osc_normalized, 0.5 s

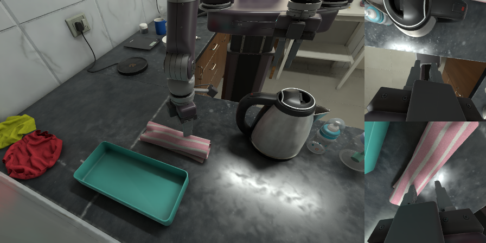R 485 -244 72, 1 -1 -100, -84 -55 0, 44. L 320 31 229, 7 -2 -100, -24 -97 0, 24. Base. Camera 847 -144 508, -65 -19 -74, -21 98 -7

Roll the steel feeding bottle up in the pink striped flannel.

[-0.002, 0.003, -0.046, 0.000, 0.000, 0.000, 0.07, 0.002, 0.000, -0.001, 0.000, 0.000, 0.000, 0.49, 0.000, 0.000, 0.000]
